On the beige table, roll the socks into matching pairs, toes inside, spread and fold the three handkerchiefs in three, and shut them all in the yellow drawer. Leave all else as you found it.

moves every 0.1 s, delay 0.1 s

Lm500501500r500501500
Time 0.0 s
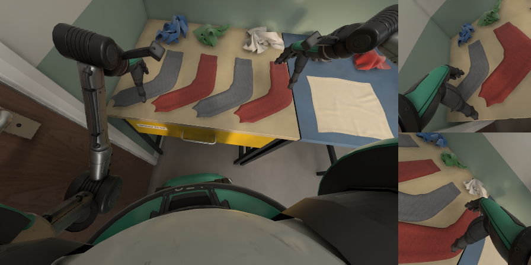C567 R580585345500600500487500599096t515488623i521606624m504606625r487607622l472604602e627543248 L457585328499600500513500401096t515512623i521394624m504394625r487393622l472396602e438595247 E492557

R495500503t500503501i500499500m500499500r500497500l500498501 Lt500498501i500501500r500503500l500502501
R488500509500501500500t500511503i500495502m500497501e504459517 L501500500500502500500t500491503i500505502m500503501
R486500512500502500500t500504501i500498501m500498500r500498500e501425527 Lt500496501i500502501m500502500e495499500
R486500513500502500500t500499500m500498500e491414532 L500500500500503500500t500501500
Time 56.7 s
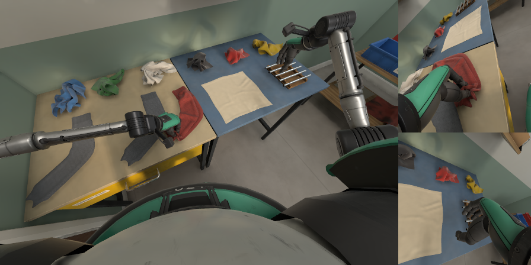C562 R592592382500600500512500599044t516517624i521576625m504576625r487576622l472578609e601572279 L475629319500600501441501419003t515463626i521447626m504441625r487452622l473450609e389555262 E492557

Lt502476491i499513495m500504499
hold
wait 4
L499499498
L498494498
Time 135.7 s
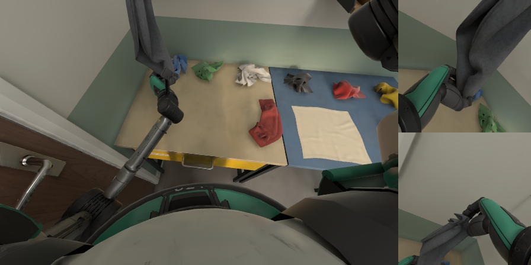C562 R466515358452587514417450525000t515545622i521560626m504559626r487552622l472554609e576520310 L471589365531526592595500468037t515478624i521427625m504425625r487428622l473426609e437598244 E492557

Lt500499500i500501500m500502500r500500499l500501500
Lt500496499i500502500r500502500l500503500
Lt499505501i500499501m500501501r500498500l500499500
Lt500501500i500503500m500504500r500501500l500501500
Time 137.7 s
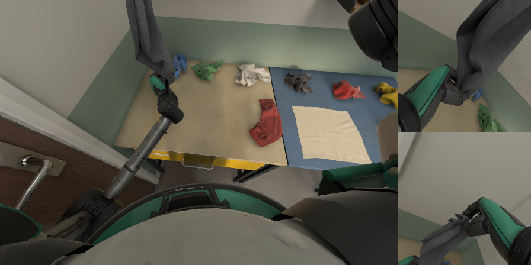C562 R466515358452587514417450525000t515545622i521560626m504559626r487552622l472554609e576520310 L471589365531526592595500468005t516460623i521442624m504439624r487441622l472439610e437598244 E492557

Lt499505502i500499501m500500501r500501500l500501500
Lt500503501i500499501r500502500l500502500
Lt501493498i500503499m500503499
Lt500500501i500501500m500502500r500499500l500499500
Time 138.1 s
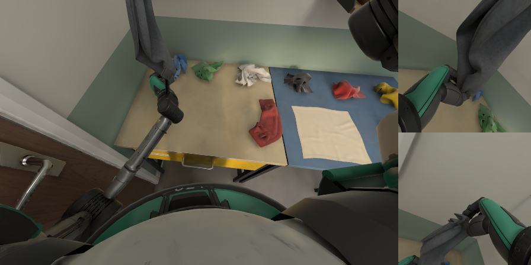C562 R466515358452587514417450525000t515545622i521560626m504559626r487552622l472554609e576520310 L471589365531526592595500468009t515464624i521440625m504439625r487443622l472441610e437598244 E492557

Lt500498500i500502500m500501500r500502500l500501500
Lt501490496i499506498m500503499l500502500
Lt500501500i500499500m500501500r500501500l500501500
Lt500494498i500503499m500502499r500502500l500502500
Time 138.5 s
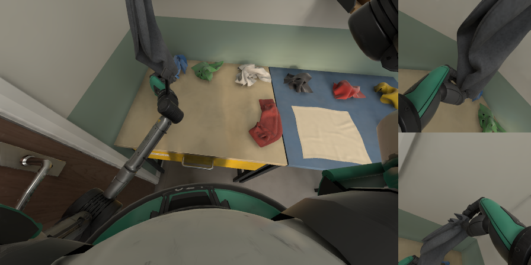C562 R466515358452587514417450525000t515545622i521560626m504559626r487552622l472554609e576520310 L471589365531526592595500468002t515459623i521443625m504441625r487445622l472443610e437598244 E492557

Lt502484494i500509497m500504498r500501500
Lt503474488i499514495m500507497
Lt500505502i500498501m500501501r500503500l500503500
Lt500498499i500502499r500501500l500500499
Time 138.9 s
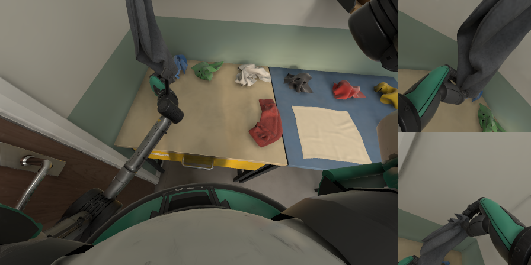C562 R466515358452587514417450525000t515545622i521560626m504559626r487552622l472554609e576520310 L471589365531526592595500468001t515458623i521442625m504442624r487446622l472444610e437598244 E492557

Lt501486495i499509497m500503499
Lt503474487i499515494m500507496l500499500
Lt500504501i500498501m500503500r500503500l500502500
Lt500499500i500502500m500501500r500501500l500501500
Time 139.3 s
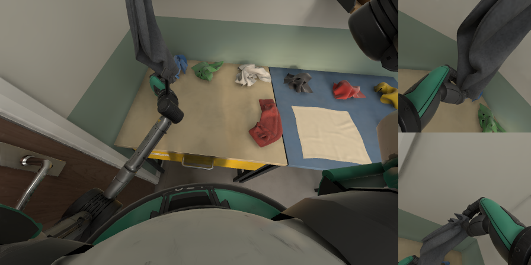C562 R466515358452587514417450525000t515545622i521560626m504559626r487552622l472554609e576520310 L471589365531526592595500468001t515458623i521442625m504443625r487447622l472444609e437598244 E492557

Lt501487495i500508497m501504498
Lt503474488i499515494m501507496
Lt503472486i499515493m501508496
Lt500497499i500503499m500501500
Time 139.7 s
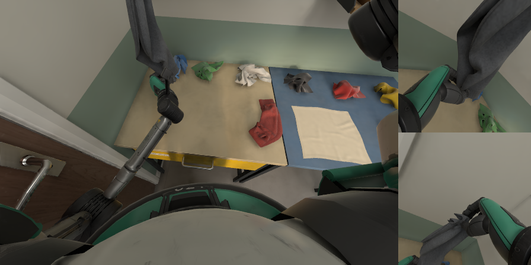C562 R466515358452587514417450525000t515545622i521560626m504559626r487552622l472554609e576520310 L471589365531526592595500468000t516458623i521442625m504443625r487448622l472445609e437598244 E492557

Lt501486494i500509497m500504498
Lt503476488i499515494m500507497
Lt503473486i499516493m500508496
Lt503474487
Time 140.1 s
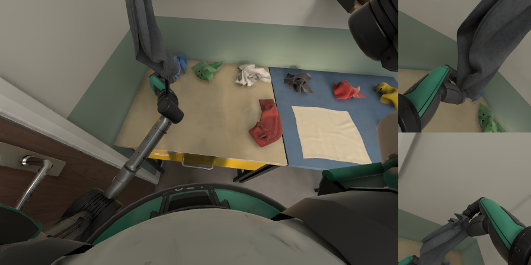C562 R466515358452587514417450525000t515545622i521560626m504559626r487552622l472554609e576520310 L471589365531526592595500468000t515458623i521442625m504443625r487448622l472445609e437598244 E492557

hold
Li499516494
Lt503474487
Ll500501500
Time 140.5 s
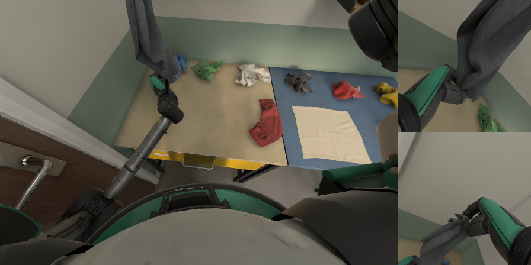C562 R466515358452587514417450525000t515545622i521560626m504559626r487552622l472554609e576520310 L471589365531526592595500468000t516458623i522442625m504443625r487448622l472445609e437598244 E492557

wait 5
Lm501508497
hold
Lt503473487
hold
Lr500501500
Li498517493m500509496
hold
hold
hold
hold
R514501498499499499500
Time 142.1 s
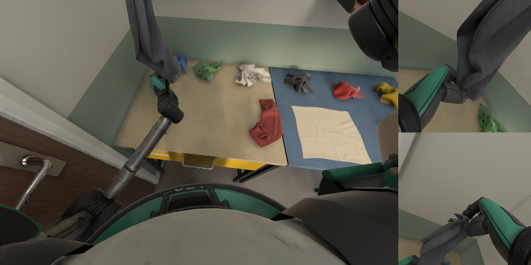C562 R466515358452587514417450525000t515545622i521560626m504559626r487552622l472554609e576520310 L471589365531526592595500468000t515458623i521442625m503443625r487449622l472446609e437598244 E492557

R527502496499498497500e519500494
R536503496499497495500e523500492
R535505495499496495500e521501492
R534507494498496495500
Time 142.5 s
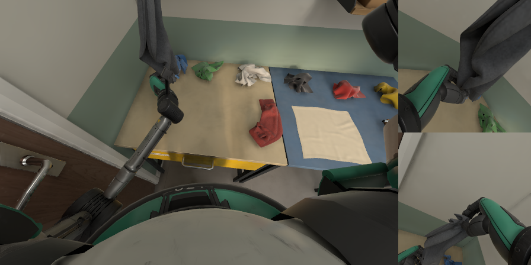C562 R475516357455589513414454523000t515545622i521560626m504559625r487552622l472554609e582521308 L471589365531526591595500468000t515458623i521442625m503443625r487449622l472446609e437598244 E492557

R532509494499497495500
R531510494499497495500
R531512494498497495500
R531513495498496495500
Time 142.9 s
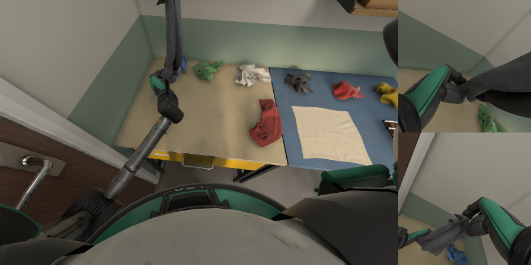C562 R489520355461591510411460520000t515545622i521560626m504559625r487552622l472554609e591523305 L471589365531526592595500468000t515458623i521442625m503443625r487449622l472446609e437598244 E492557

R530513494499496495500
R528513494499497495500
R528514494498497494500
R528516494498496493500e514499490
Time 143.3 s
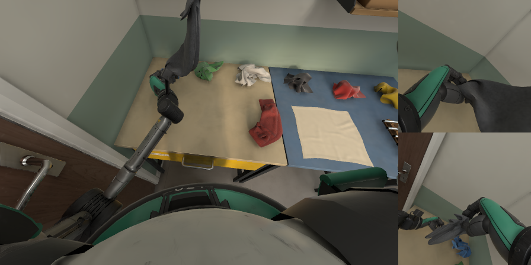C562 R501525352466594506407466516000t515545622i521560626m504559625r487552622l472554609e598526300 L471589365531526591595500468000t515458623i521442625m503443625r487449622l472446609e436598244 E492557

R528518493499496492500e513500490
R528521493499497491500e513503490
R528524492499497491500e513504489
R527527491499496490500
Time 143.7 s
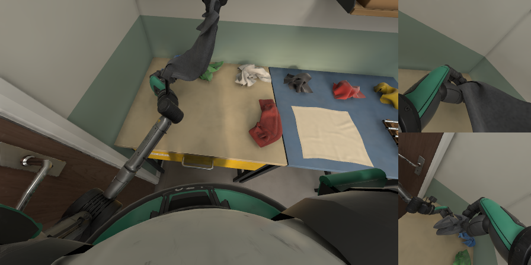C562 R513533350476597504404476512000t515545622i521560626m504559625r487553622l472554609e603527296 L471589365531526592595500468000t515458623i521442625m503443625r487449622l472446609e437598244 E492557

R526527491499496491500
R524531491499497491500
R522532492499497491500
R519532492499496490500
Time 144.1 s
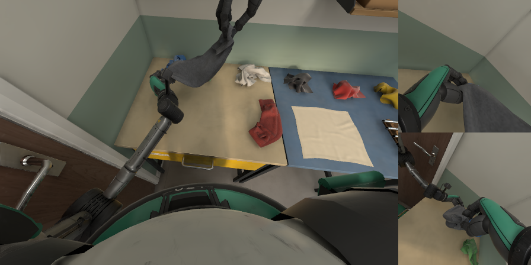C562 R524545346488599502401488507000t515545622i521560626m504558625r487552622l472554609e609529291 L471589365531526592595500468000t515458623i521442625m503443625r487449622l472446609e437598244 E492557

R515532493499496491500
R512532493499497492500
R511533493499497492500
R510533493500497492500e504504495
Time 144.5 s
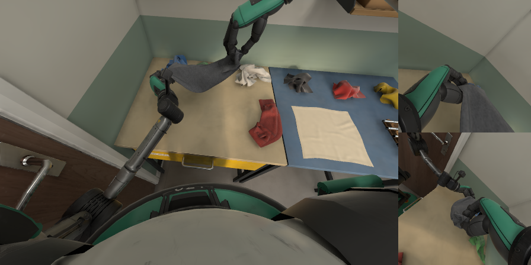C562 R531558343501600500400501503000t515545622i521559626m504558625r487552622l472554609e611532288 L471589365531526592595500468000t515458623i521442625m503443625r487449622l472446609e437598244 E492557

R509534494500498492500e504503495
R508535494500498492500e503504496
R507536494500497493500e502506497
R505537494501497493500
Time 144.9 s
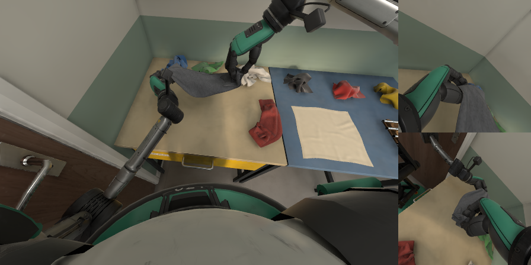C562 R535573341512599500401512499000t515545622i521559626m504558625r487552622l472554609e613534287 L471589365531526592595500468000t515458623i521442625m503443625r487449622l472446609e437598244 E492557

R504538494500498492500
R503538494500498492500
R501537494500498493500
R500524496501498496500
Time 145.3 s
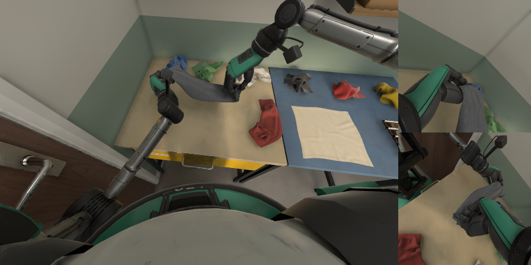C562 R538588339522597501403522496000t515545622i521559626m504558625r487552622l472554609e612537287 L471589365531526591595500468000t515458623i521442625m503443625r487449622l472446609e437598244 E492557

hold
hold
hold
hold
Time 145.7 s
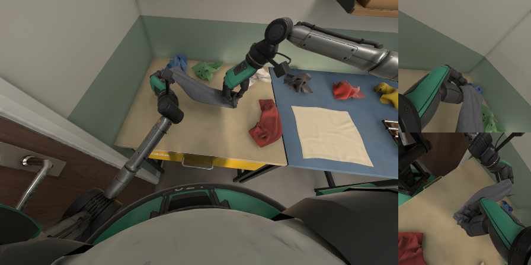C562 R538594338526597502403526494000t515545622i520560626m504558625r487552622l472554609e612539287 L471589365531526592595500468000t515458623i521442625m503443625r487449622l472446609e437598244 E492557

hold
L501501499500501501500
L503504498499504503500e500502496
L505506497498506506500e502503492
L507508497497509508500e504504489
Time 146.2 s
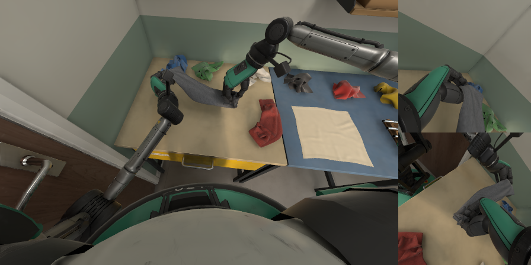C562 R538594338525597502403526494000t515545622i520559626m504558625r487552622l472554609e612538287 L472590364533528590594503465000t515458623i521442625m503443625r487449622l472446609e436599243 E492557

L509509495496511511500e506503486
L510510493496512513500e507504483
L510509492497513516500e509504482
L509509492498513518500e509504482
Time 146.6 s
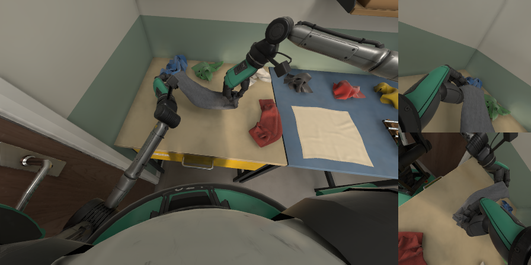C562 R538594338526597502404526494000t515545622i520559626m504558625r487552622l472554609e612538287 L476595362541539583586515451000t516458623i521442625m503443625r487449622l472446609e439600238 E492557

L508507491499513519500e510503482
L506505490499513520500e510502483
L504504490500513522500e510502483
L503503490501512523500e510501485
